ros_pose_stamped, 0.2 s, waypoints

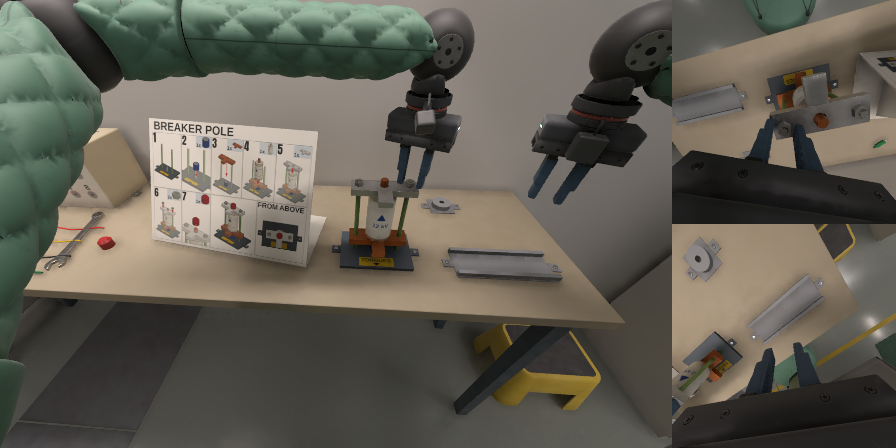R 476 -413 212, 0 0 -100, -57 -82 0, 27. L 556 -197 207, -1 0 -100, 58 81 0, 27. Camera 144 -13 453, 76 -7 -64, -9 -100 0
right_pose: {position: {x: 0.4761, y: -0.4135, z: 0.2124}, orientation: {x: -0.955, y: 0.297, z: -0.002, w: 0.000}}
right_gripper: {position: 0.0270}
left_pose: {position: {x: 0.5563, y: -0.1972, z: 0.2070}, orientation: {x: -0.307, y: -0.952, z: 0.001, w: 0.003}}
left_gripper: {position: 0.0270}

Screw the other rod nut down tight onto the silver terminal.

right_pose: {position: {x: 0.4762, y: -0.4136, z: 0.2122}, orientation: {x: -0.955, y: 0.297, z: -0.002, w: 0.000}}
left_pose: {position: {x: 0.5565, y: -0.1972, z: 0.2075}, orientation: {x: -0.111, y: -0.994, z: 0.001, w: 0.003}}
left_gripper: {position: 0.0000}
